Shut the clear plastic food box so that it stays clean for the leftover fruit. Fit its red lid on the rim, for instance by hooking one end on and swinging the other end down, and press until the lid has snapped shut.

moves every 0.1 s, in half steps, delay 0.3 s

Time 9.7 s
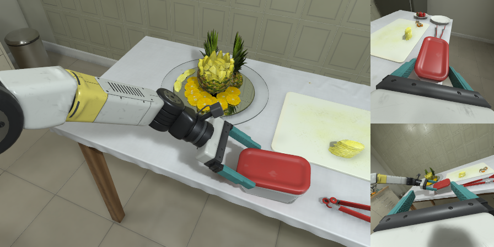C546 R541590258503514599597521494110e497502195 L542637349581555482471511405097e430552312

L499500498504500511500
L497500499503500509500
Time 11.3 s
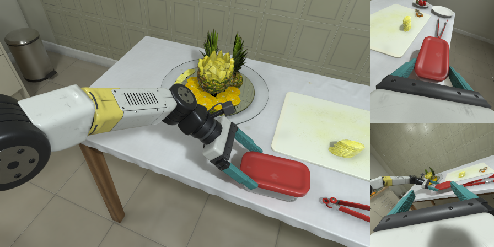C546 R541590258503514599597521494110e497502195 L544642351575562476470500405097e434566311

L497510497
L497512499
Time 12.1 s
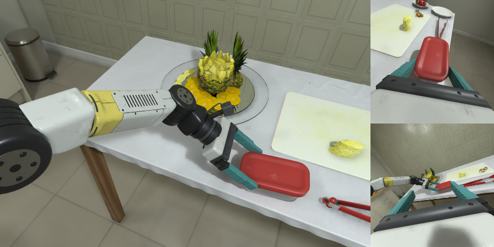C546 R541590258503514599597521494110e497503195 L544642351576561476470500405097e433567311

L497498497
L495490498
L495484498
L497484499
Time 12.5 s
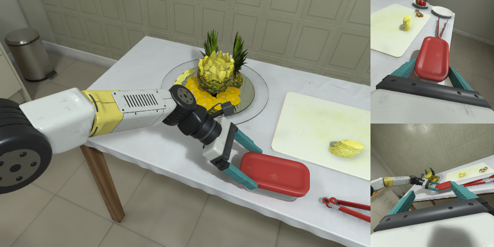C546 R541590258503514599597521494110e497503195 L544642351575561476470500405097e434567311

hold
hold
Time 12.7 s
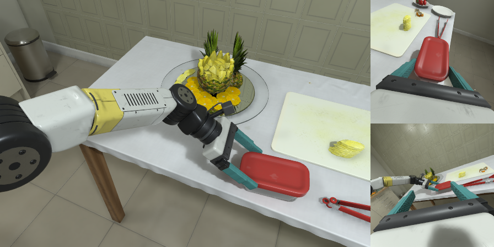C546 R541590258503514599597521494110e497503195 L544641351575562476470500405097e434565311

hold
L497500497
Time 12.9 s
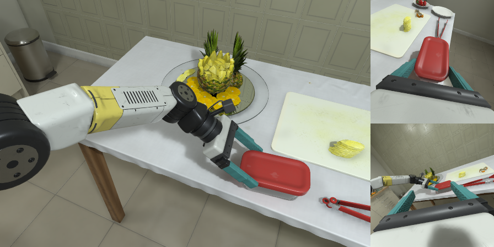C546 R541590258503514599597521494110e497502195 L544641351575562476470500405097e434565311

L497504497
L497508499
L496506499500500500513
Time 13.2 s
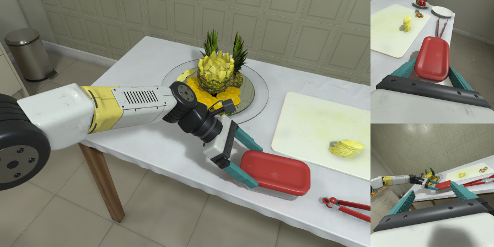C546 R541590258503514599597521494110e497502195 L544641351575562476470500405097e434565311

hold
hold
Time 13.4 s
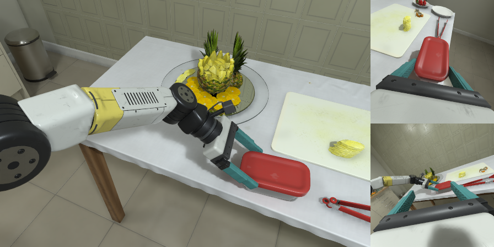C546 R541590258503514599597521494110e497502195 L544642351575562476470500405097e434566311

hold
hold
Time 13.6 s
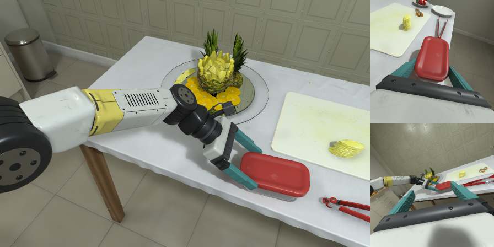C546 R541590258503514599597521494110e497502195 L544642351575562476470500405097e434566311

L497498499
L496494499
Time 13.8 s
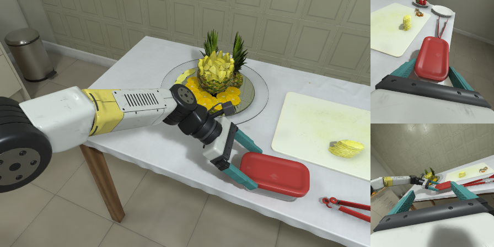C546 R541590258503514599597521494110e497502195 L544642351575562476470500405110e434566311

L480476503
L462452507
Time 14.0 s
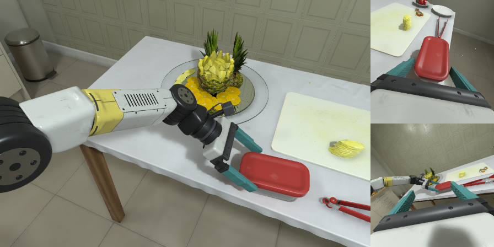C546 R541590258503514599597521494110e497502195 L544643351575562476470499405110e434567311

L448438504
L439434497e473404497
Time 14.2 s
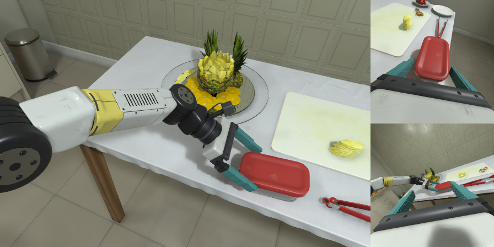C546 R541590258503514599597521494110e497502195 L543641352575562476470500405110e433563312

L432434489e469400492
L429436481e462404490
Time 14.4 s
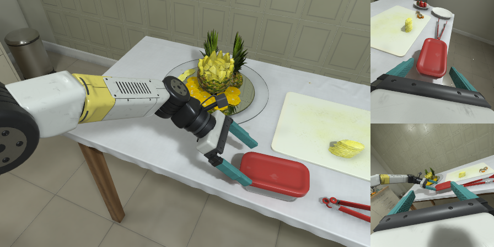C546 R541590258503514599597521494110e497502195 L537634353575562477470500405110e430553312

L430438477e460412489
L432440478e461424487
